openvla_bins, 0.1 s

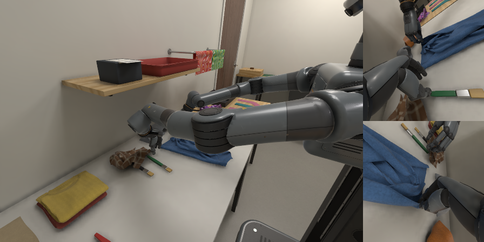R -6 55 1014, -3 74 67, -82 36 -44, 0, tips 15 43 123, 24 50 125, 6 53 125, -13 47 121. L -129 138 805, -1 90 43, -24 42 -88, 35, tips 17 -21 124, 26 -72 125, 6 -73 125, -15 -73 121. Base. Camera 1317, 2 -90 -43

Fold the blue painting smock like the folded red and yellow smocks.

125 132 125 137 129 126 0 128 128 128 128 128 128 128 128 128 128 128 128 128 128 128 128 128 128 93 128 128 128 128 128 128 128 128 128 128 128 128 128 128 128
